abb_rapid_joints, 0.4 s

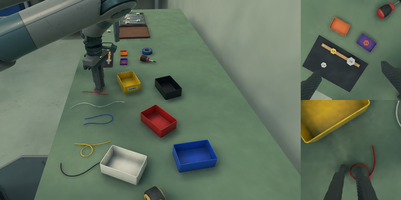R joints -63 147 47 124 95 -55 143, 497 -186 12, 0 0 -100, -89 -46 0, 23. L joints 97 7 -87 68 -85 97 -119, 692 -15 150, 0 0 -100, 0 -100 0, 128. Torso joints 619. Camera 67 -934 587, 56 55 -62, 70 -71 1
T_ROB_R: MoveAbsJ [-63.3,146.6,47.0,123.5,95.0,-55.5,142.8], vmax, fine, tool0;
T_ROB_R: g_MoveTo 22.5;
T_ROB_L: MoveAbsJ [97.3,7.2,-86.8,67.5,-85.0,96.6,-119.2], vmax, fine, tool0;
T_ROB_L: g_MoveTo 128.0;
Set_torso [619.1];

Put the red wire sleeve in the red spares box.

T_ROB_R: MoveAbsJ [-63.2,146.8,46.8,123.7,94.5,-55.4,143.4], vmax, fine, tool0;
T_ROB_R: g_MoveTo 0.5;
T_ROB_L: MoveAbsJ [97.3,7.3,-86.7,67.6,-85.0,96.6,-119.1], vmax, fine, tool0;
